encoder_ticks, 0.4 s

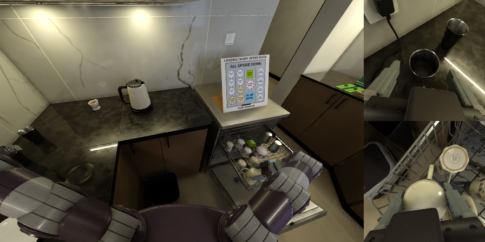R joints 55 74 10 60 -152 -62 43, 381 -481 649, 14 53 -84, 90 -42 -12, 73. L joints 73 49 -8 75 -128 -21 117, 316 814 974, 48 62 -62, 79 -62 0, 93. Torso joints 584. Base. Head 0 43. Camera 25 0 1465, 73 0 -68, 0 -100 0
2672,2888,2162,2731,324,1342,2538,73,2880,2610,1962,2903,588,1808,3376,93,584,0,0,2048,2048,2538

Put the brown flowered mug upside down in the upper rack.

2673,2904,2162,2720,325,1346,2534,63,2880,2610,1962,2903,589,1808,3375,93,584,0,0,2048,2049,2537
